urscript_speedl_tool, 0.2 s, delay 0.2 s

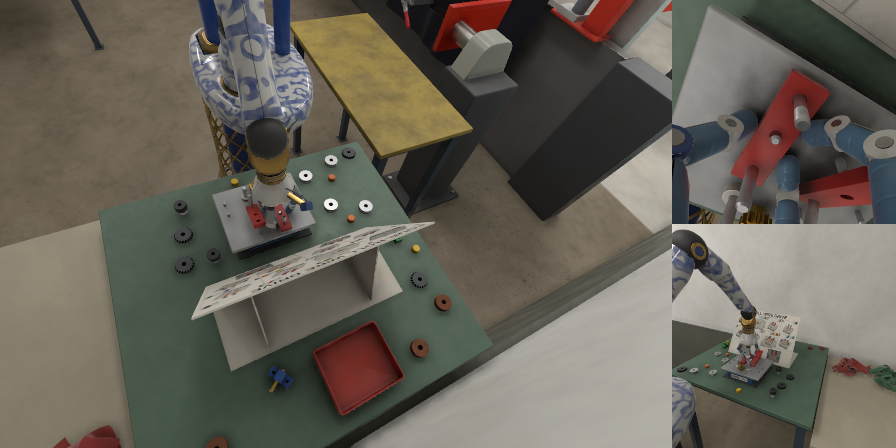R -65 660 420, 3 100 2, -90 3 -43, 33, tips 0 -30 146, 17 14 144, -17 14 144. Base. Camera 725, 10 85 52, 99 -12 0

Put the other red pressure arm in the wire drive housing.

speedl(in_tool([0.000, -0.002, -0.060, 0.00, 0.00, 0.00]), a=5)
rq_move(185)
set_thumb([0.000, -0.014, -0.001])
set_index([0.000, 0.000, 0.000])
set_middle([-0.010, 0.006, 0.000])
set_base([0.000, 0.000, 0.00])
